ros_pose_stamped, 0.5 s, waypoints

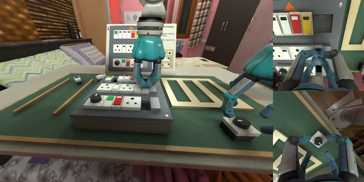R 365 -162 72, 1 0 -100, -21 98 0, 56, tips 0 -35 123, 35 0 123, 0 35 123, -35 0 123. L 432 59 79, 0 2 -100, 81 -58 -1, 3, tips 0 8 120, 8 0 120, 0 -8 120, -8 0 120. Camera 167 21 209, 84 21 -50, 24 -97 0
right_pose: {position: {x: 0.3651, y: -0.1618, z: 0.0724}, orientation: {x: -0.105, y: 0.994, z: 0.000, w: 0.004}}
right_gripper: {position: 0.0560}
right_thumb: {thumb_x: 0.0000, thumb_y: -0.0346, thumb_z: 0.1230}
right_index: {index_x: 0.0353, index_y: 0.0000, index_z: 0.1227}
right_middle: {middle_x: 0.0000, middle_y: 0.0348, middle_z: 0.1229}
right_ring: {ring_x: -0.0351, ring_y: 0.0000, ring_z: 0.1228}
left_pose: {position: {x: 0.4322, y: 0.0589, z: 0.0789}, orientation: {x: -0.889, y: -0.458, z: -0.007, w: 0.010}}
left_gripper: {position: 0.0026}
left_thumb: {thumb_x: 0.0000, thumb_y: 0.0083, thumb_z: 0.1199}
left_index: {index_x: 0.0075, index_y: 0.0000, index_z: 0.1196}
left_middle: {middle_x: 0.0000, middle_y: -0.0077, middle_z: 0.1202}
left_ring: {ring_x: -0.0078, ring_y: 0.0000, ring_z: 0.1199}

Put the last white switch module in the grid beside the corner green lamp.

right_pose: {position: {x: 0.3640, y: -0.1615, z: 0.0739}, orientation: {x: -0.105, y: 0.994, z: 0.000, w: 0.005}}
right_gripper: {position: 0.0566}
right_thumb: {thumb_x: 0.0000, thumb_y: -0.0349, thumb_z: 0.1236}
right_index: {index_x: 0.0351, index_y: 0.0000, index_z: 0.1227}
right_middle: {middle_x: 0.0000, middle_y: 0.0350, middle_z: 0.1236}
right_ring: {ring_x: -0.0349, ring_y: 0.0000, ring_z: 0.1228}
left_pose: {position: {x: 0.5204, y: 0.2296, z: 0.0929}, orientation: {x: -0.983, y: -0.183, z: 0.002, w: 0.008}}
left_gripper: {position: 0.0448}
left_thumb: {thumb_x: 0.0000, thumb_y: 0.0288, thumb_z: 0.1233}
left_index: {index_x: 0.0283, index_y: 0.0000, index_z: 0.1235}
left_middle: {middle_x: 0.0000, middle_y: -0.0285, middle_z: 0.1232}
left_ring: {ring_x: -0.0286, ring_y: 0.0000, ring_z: 0.1229}
